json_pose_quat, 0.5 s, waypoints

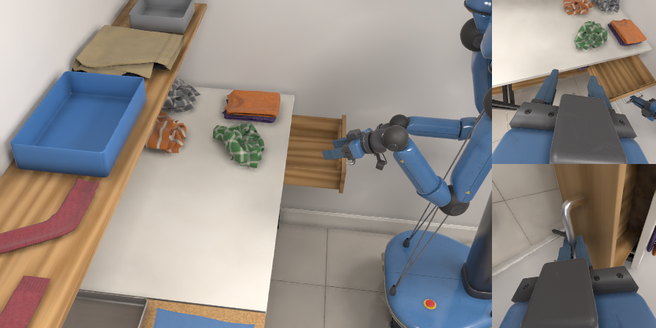R 428 -224 675, 70 0 -71, 71 0 70, 12. L 530 170 975, 77 -36 -53, -43 -90 0, 59. Base. Camera 616 1696 2083, 10 -78 -62, -99 -13 2
{"right": {"position": [0.428, -0.224, 0.675], "rotation": [0.268, 0.656, 0.653, 0.267], "gripper": 0.012}, "left": {"position": [0.530, 0.170, 0.975], "rotation": [0.105, 0.854, -0.193, 0.472], "gripper": 0.059}, "base": [0.000, 0.000, 0.000]}

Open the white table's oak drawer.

{"right": {"position": [0.384, -0.223, 0.675], "rotation": [0.266, 0.656, 0.654, 0.265], "gripper": 0.000}, "left": {"position": [0.529, 0.170, 0.975], "rotation": [0.105, 0.853, -0.193, 0.473]}}
